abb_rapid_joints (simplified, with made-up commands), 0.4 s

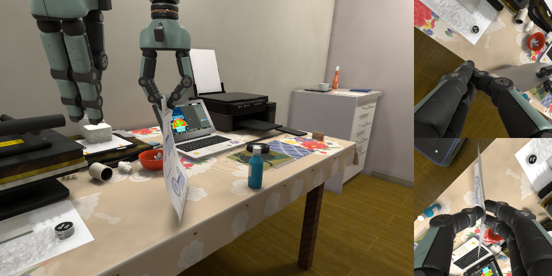R joints -25 51 -17 73 -27 73 -39, 690 -83 274, 1 1 -100, 81 58 1, 0, tips 0 -10 176, 15 9 177, -15 9 177. L joints -20 27 -12 106 -20 40 126, 622 131 314, 25 -19 -95, 49 -82 29, 0, tips 0 -20 173, 15 -26 192, -15 -26 192. Torso joints 577. Camera 238 325 362, 60 -75 -29, -78 -63 1
T_ROB_R: MoveAbsJ [-24.6,50.7,-16.6,72.7,-27.2,73.1,-39.0], v10, fine, tool0;
T_ROB_R: g_MoveTo 0.0;
T_ROB_R: Set_thumb [0.0,-10.2,176.0];
T_ROB_R: Set_index [15.2,8.7,176.8];
T_ROB_R: Set_middle [-15.2,9.2,177.0];
T_ROB_L: MoveAbsJ [-20.2,27.1,-12.4,106.1,-19.8,40.5,125.9], v10, fine, tool0;
T_ROB_L: g_MoveTo 0.0;
T_ROB_L: Set_thumb [0.0,-19.5,172.9];
T_ROB_L: Set_index [15.2,-26.0,191.5];
T_ROB_L: Set_middle [-15.2,-26.0,191.5];
Set_torso [577.4];

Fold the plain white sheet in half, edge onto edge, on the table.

T_ROB_R: MoveAbsJ [-20.1,45.5,-12.3,89.2,-17.3,41.3,-30.8], v200, fine, tool0;
T_ROB_R: Set_index [15.2,8.8,176.7];
T_ROB_R: Set_middle [-15.2,8.6,176.8];
T_ROB_L: MoveAbsJ [-15.9,28.4,-9.8,112.6,-9.7,21.2,132.3], v100, fine, tool0;
T_ROB_L: Set_thumb [0.0,-41.0,153.7];
T_ROB_L: Set_index [15.2,-17.2,190.8];
T_ROB_L: Set_middle [-15.2,-17.2,190.8];
